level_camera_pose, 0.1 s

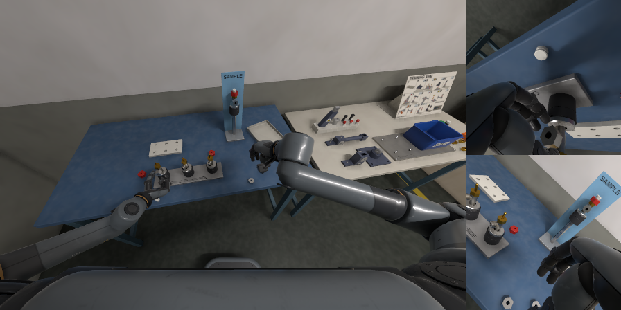R 99 484 337, -1 100 0, -37 0 93, 43, tips 17 17 123, 26 77 124, 6 76 124, -13 40 67. L -333 605 354, -19 0 98, -51 -85 -10, 35, tips 17 -22 123, 26 -73 124, 6 -73 125, -13 -40 67. Base. Head 0 52. Camera 696, 0 79 62, 100 0 0
R525621334499600500463500593043t500500500i500500500m500500500r500500500 L417651338481500598449415490035t500500500i500500500m500500500r500500500 B500500500 E500500

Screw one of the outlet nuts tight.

Rt500499500 L416652338481501598435425488035i499501500
